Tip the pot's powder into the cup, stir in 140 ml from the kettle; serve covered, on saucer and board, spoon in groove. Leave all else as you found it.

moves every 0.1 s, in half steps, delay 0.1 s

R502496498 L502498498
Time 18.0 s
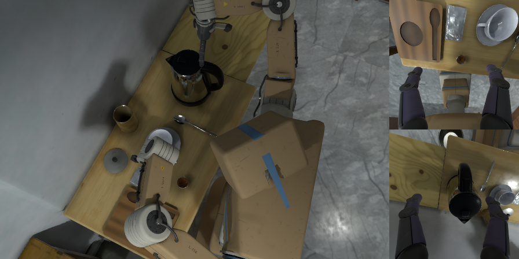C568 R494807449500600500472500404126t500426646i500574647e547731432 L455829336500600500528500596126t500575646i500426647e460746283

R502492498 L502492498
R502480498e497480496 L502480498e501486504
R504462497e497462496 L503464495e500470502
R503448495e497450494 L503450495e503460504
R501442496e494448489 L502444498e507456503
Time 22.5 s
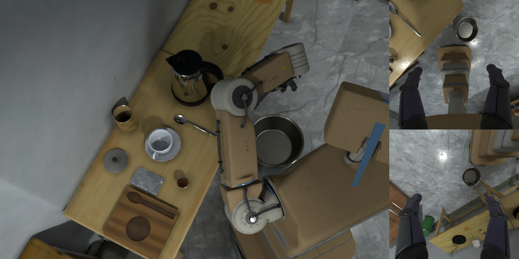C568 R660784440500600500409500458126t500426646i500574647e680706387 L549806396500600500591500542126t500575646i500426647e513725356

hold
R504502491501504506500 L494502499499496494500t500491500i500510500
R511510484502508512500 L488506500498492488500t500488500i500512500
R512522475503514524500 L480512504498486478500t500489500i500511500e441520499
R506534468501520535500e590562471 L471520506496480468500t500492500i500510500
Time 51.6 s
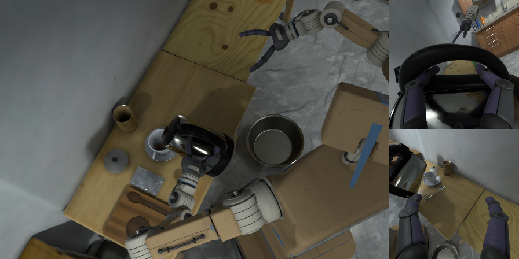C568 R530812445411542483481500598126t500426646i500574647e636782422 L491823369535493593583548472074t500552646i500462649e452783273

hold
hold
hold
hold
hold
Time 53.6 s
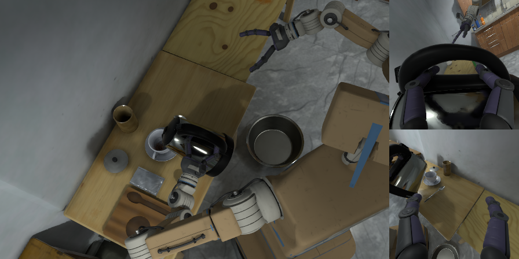C568 R530812445411542483481500598126t500426646i500574647e636782422 L491823370535493593583549473074t500552646i500462649e452783273

hold
hold
hold
hold
hold
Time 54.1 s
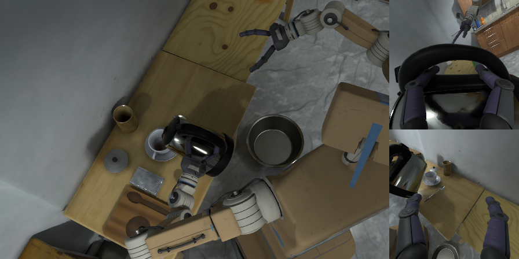C568 R530812445411542483481500598126t500426646i500574647e636782422 L491823370535493593583549473074t500552646i500462649e452783273

hold
hold
hold
hold
hold
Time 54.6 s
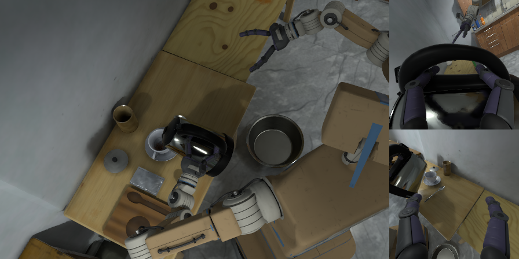C568 R530812445411542483481500598126t500426646i500574647e636782422 L491823370535493593583549473074t500552646i500462649e452783273

hold
hold
hold
hold
hold
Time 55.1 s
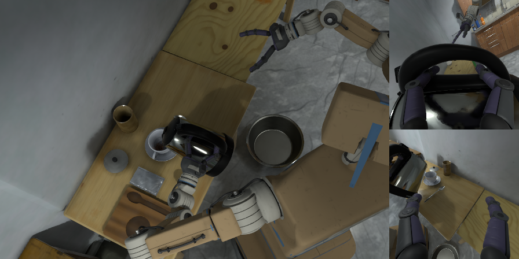C568 R530812445411542483481500598126t500426646i500574647e636782422 L491823370535493593583549473074t500552646i500462649e452783273

hold
hold
hold
hold
hold
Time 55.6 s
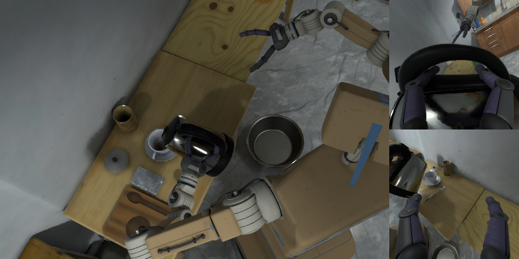C568 R530812445411542483481500598126t500426646i500574647e636782422 L491823370535493593583549473074t500552646i500462649e452783273

hold
hold
hold
hold
hold
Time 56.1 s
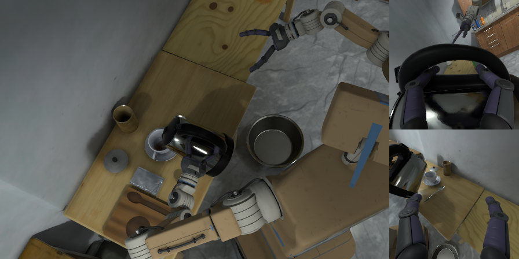C568 R530812445411542483481500598126t500426646i500574647e636782422 L491823370535493593583549473074t500552646i500462649e452783273

hold
hold
hold
L500492500498500498500
L498494500497500494500
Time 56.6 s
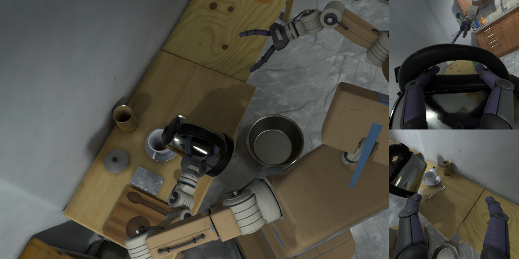C568 R530812445411542483481500598126t500426646i500574647e636782422 L491823370535493593583549473074t500552646i500462649e452783273

L496494501497500494500
L496494501497500494500
L496494501497500494500
L496494501497500494500
hold
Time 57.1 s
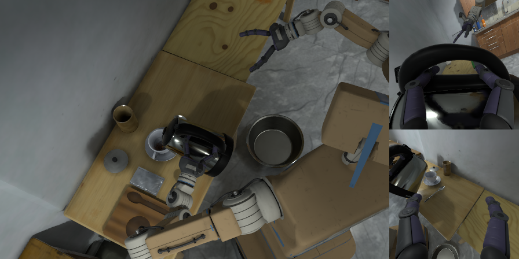C568 R530812445411542483481500598126t500426646i500574647e636782422 L489823370535493593586542471074t500552646i500462649e452783273

hold
hold
hold
L500494500498500498500
L498494500497500494500
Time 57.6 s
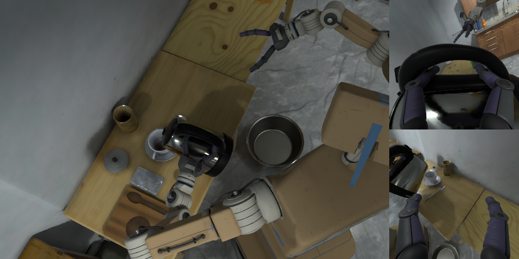C568 R530812445411542483481500598126t500426646i500574647e636782422 L489823370535493594586542471074t500552646i500462649e452783273

L498494502497500494500
L498494502497500494500
L496496501497500496500
L496496501499500496500
hold
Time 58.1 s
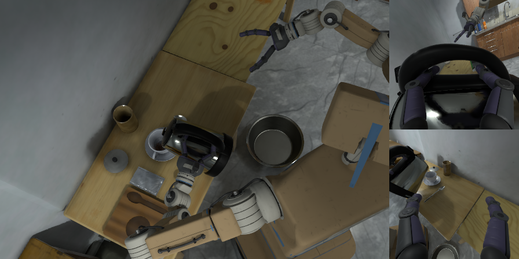C568 R530812445411542483481500598126t500426646i500574647e636782422 L487824371534493594588536470074t500552646i500462649e452784274

hold
hold
L504492499498500500500
L502492500498500498500
L498494500497500496500
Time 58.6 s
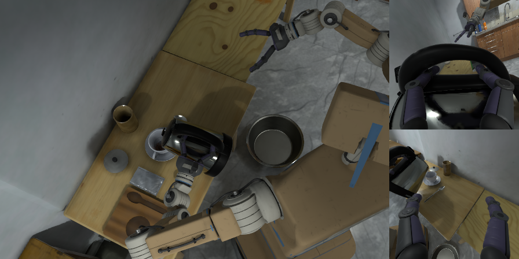C568 R530812445411542483481500598126t500426646i500574647e636782422 L487824371534492594589535470074t500552646i500462649e452784274

L496496501497500494500
L496496501497500493500
L496494501
hold
hold
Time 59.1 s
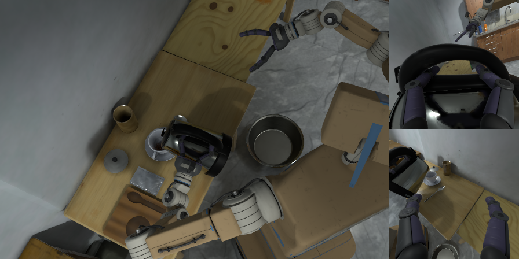C568 R530813445411542483481500598126t500426646i500574647e636782422 L486824371534492594590530470074t500552646i500462649e452784274

hold
hold
L502494500498500498500
L500494500497500496500
L498494500497500494500
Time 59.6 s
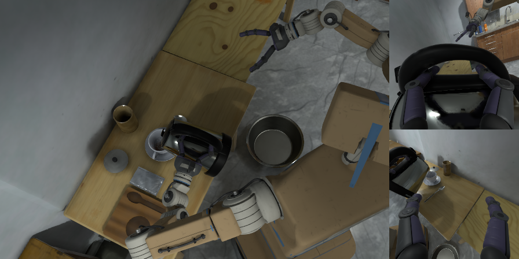C568 R530812445411542483481500598126t500426646i500574647e636782422 L486824371534492594590530470074t500552646i500462649e452784274

L498496500
hold
hold
hold
hold
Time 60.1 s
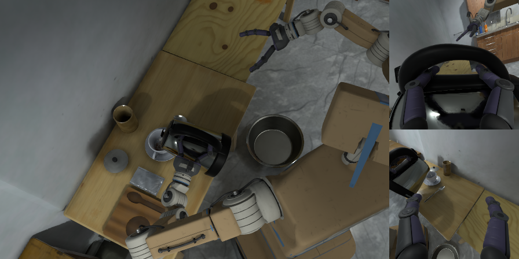C568 R530813445411542483481500598126t500426646i500574647e636782422 L485825372534492594591528469074t500552646i500462649e452784274

L502492500497500496500
L500492500
hold
hold
hold
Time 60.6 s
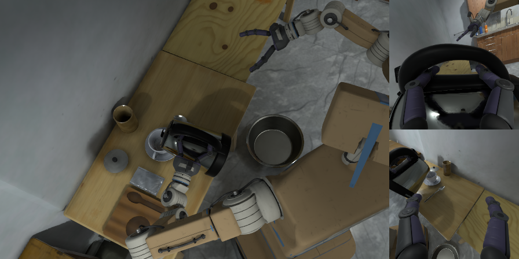C568 R530813445411542483481500598126t500426646i500574647e636782422 L484825372534492594591526469074t500552646i500462649e452784274

L502492500
L500492500498500498500
L500490500497500496500
hold
hold
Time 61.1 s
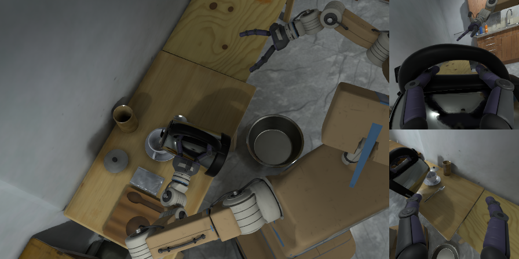C568 R530812445411542483481500598126t500426646i500574647e636782422 L484825372534493594592525469074t500552646i500462649e452784274

hold
hold
L502492500500500498500
L500490500
L500490500498500498500
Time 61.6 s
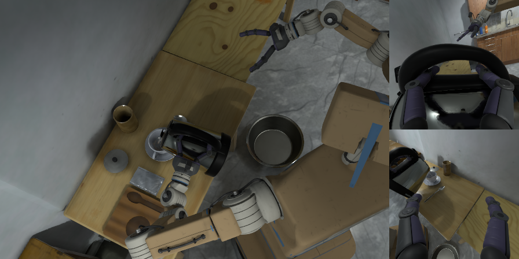C568 R530812445411542483481500598126t500426646i500574647e636782422 L484825372534492594592524469074t500552646i500462649e452784274

hold
hold
hold
hold
hold
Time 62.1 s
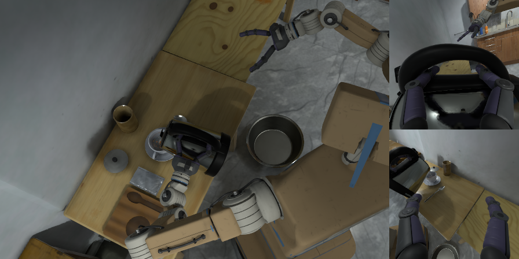C568 R530812445411542483481500598126t500426646i500574647e636782422 L484824372534492594592524469074t500552646i500462649e452784274

L502492500500500498500
hold
hold
hold
hold
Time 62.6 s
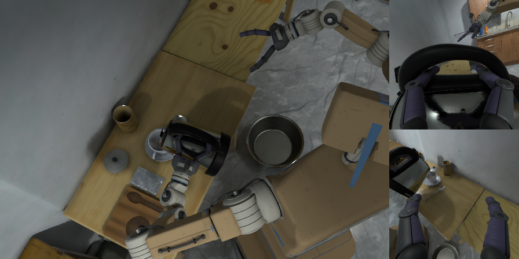C568 R530813445411542483481500598126t500426646i500574647e636782422 L483824372534492594592523469074t500552646i500462649e452784274

L502490500498500498500
hold
hold
hold
L502492500
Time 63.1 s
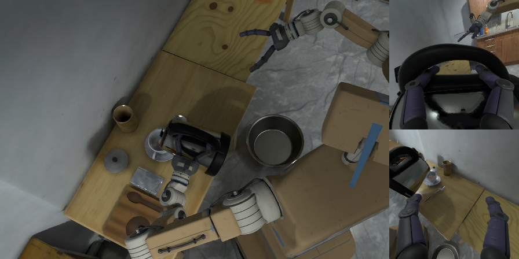C568 R530812445411542483481500598126t500426646i500574647e636782422 L483824372533492594592523469074t500552646i500462649e452784274

L502492500498500498500
L502492500
L502492500
hold
hold
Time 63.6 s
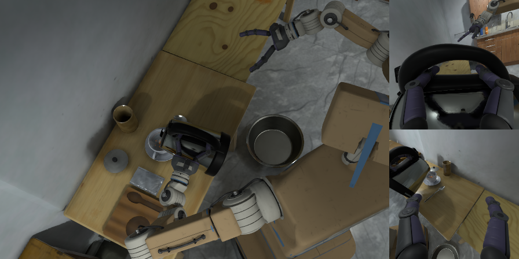C568 R530812445411542483481500598126t500426646i500574647e636782422 L483824372533492594592522469074t500552646i500462649e452783274

hold
hold
hold
hold
hold
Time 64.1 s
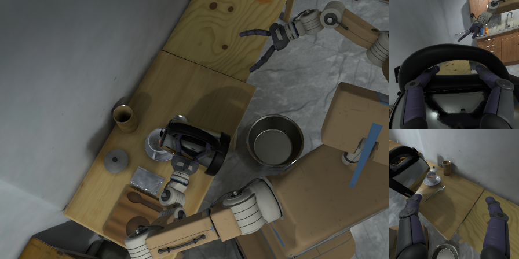C568 R530812445411542483481500598126t500426646i500574647e636782422 L483824372533492594592522469074t500552646i500462649e452783274

hold
hold
hold
hold
hold
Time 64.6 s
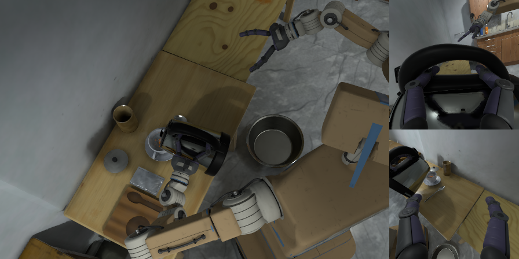C568 R530812445411542483481500598126t500426646i500574647e636782422 L483824372533492594592522469074t500552646i500462649e452783274

hold
hold
hold
hold
L506496499500500502500
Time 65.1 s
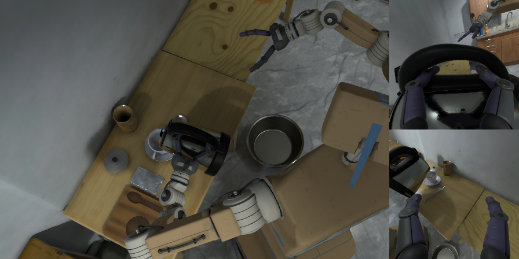C568 R530812445411542483481500598126t500426646i500574647e636782422 L483824372533492594592522469074t500552646i500462649e452783274

L511500496501500506500
L519498494502500512500
L525490493503500518500
L529486490506500523500
L529484490507500525500
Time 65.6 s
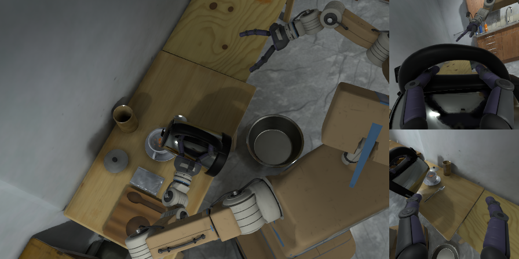C568 R530813445411542483481500598126t500426646i500574647e636782422 L486824371534493594590531470074t500552646i500462649e452784274

L527486491507500525500
L525488493507500525500
L525492491508502529500
L525494491508502533500
L523500492509500535500
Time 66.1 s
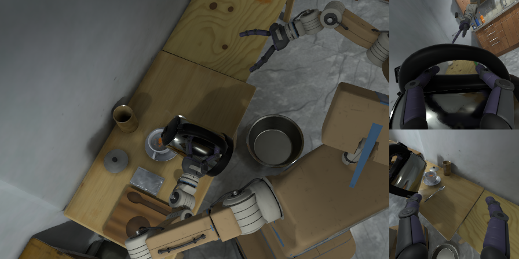C568 R530813445411542483481500598126t500426646i500574647e636782422 L492823369535493593579555474074t500552646i500462649e452783273

L521504494511500535500
L523510494511502535500
L527514493509502535500
L533518500509500537500e501516518
L533518514509498535500
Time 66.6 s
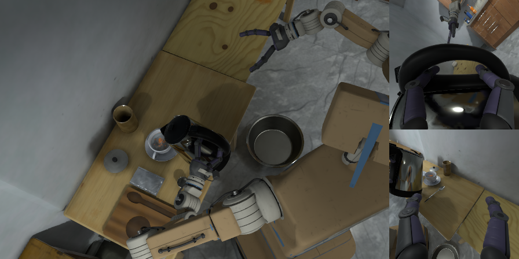C568 R530812445411542483481500598126t500426646i500574647e636782422 L499827367537496593554582482074t500552646i500462649e453787274

L522516543508498529500
L511512569505496526500
L500506584504494520500
L496506584501494518500
L494504587501494518500
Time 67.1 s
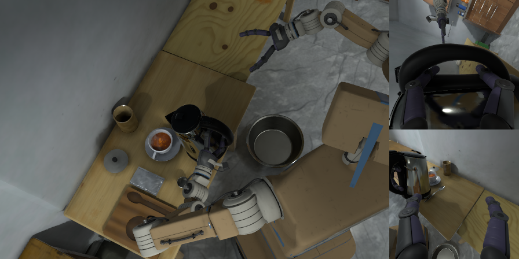C568 R530813445411542483481500598126t500426646i500574647e636782422 L502832383534497594537592489074t500552646i500462649e455796286

L494502585501494518500
L494502585501494516500
L494504585501494518500e513518567
L494504585501492518500e516514570
L494502587501492518500
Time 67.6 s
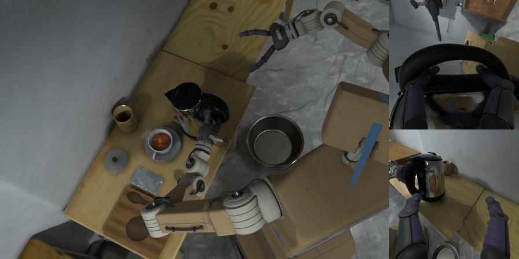C568 R530813445411542483481500598126t500426646i500574647e636782422 L501835404530499595527596493074t500552646i500462649e458802298

L494502585501494518500
L494502585501494518500
L494504587501492518500
L494502585501492518500
L493508579501494518500
